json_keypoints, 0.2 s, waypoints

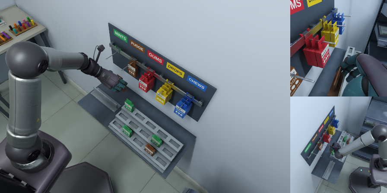R 554 -112 316, 52 -14 -84, -26 -97 0, 53, tips 16 12 124, 21 80 125, 4 80 125, -13 74 122, -28 76 109. Base. Camera 6 -471 1144, 52 20 -83, 42 -91 4
{"arm": {"points": [491.2, -95.4, 417.2, 563.6, -77.3, 316.4, 544.8, -147.7, 316.6], "thumb": [15.6, 12.4, 124.2], "index": [20.8, 80.1, 125.2], "middle": [3.8, 80.5, 125.2], "ring": [-12.6, 74.4, 121.6], "little": [-28.0, 76.4, 108.8]}, "base": [0.0, 0.0, 0.000]}

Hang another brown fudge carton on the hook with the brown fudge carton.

{"arm": {"points": [516.5, -76.7, 425.5, 587.1, -65.3, 324.8, 572.2, -121.5, 324.8], "thumb": [15.6, 21.4, 124.2], "index": [20.7, 74.1, 124.6], "middle": [3.9, 76.6, 124.4], "ring": [-12.6, 74.3, 121.5], "little": [-27.9, 76.2, 108.8]}}
